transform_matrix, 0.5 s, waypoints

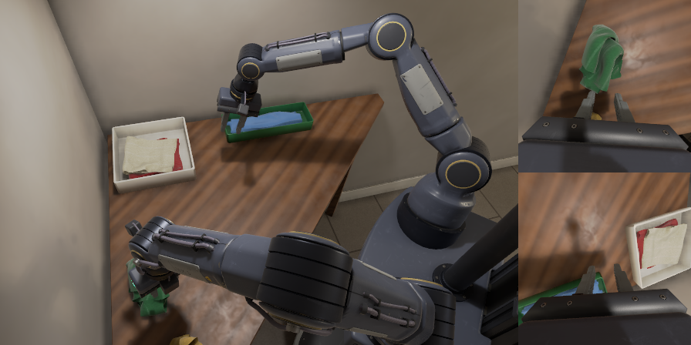R 640 -103 146, 19 15 -97, 80 55 24, 34. L 532 345 95, 12 2 -99, -38 -92 -6, 36. Base. Camera 225 520 889, 28 -55 -78, -87 -50 4
right matrix: -0.572 0.797 0.195 0.640 0.820 0.553 0.147 -0.103 0.010 0.244 -0.970 0.146; gripper: 0.034
left matrix: 0.918 -0.378 0.120 0.532 -0.383 -0.924 0.019 0.345 0.104 -0.063 -0.993 0.095; gripper: 0.036
base: 0.000 0.000 0.000

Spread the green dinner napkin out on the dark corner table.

right matrix: -0.363 0.915 0.175 0.556 0.879 0.274 0.390 -0.142 0.309 0.295 -0.904 0.175
left matrix: 0.943 -0.317 0.100 0.538 -0.320 -0.947 0.015 0.349 0.090 -0.046 -0.995 0.065
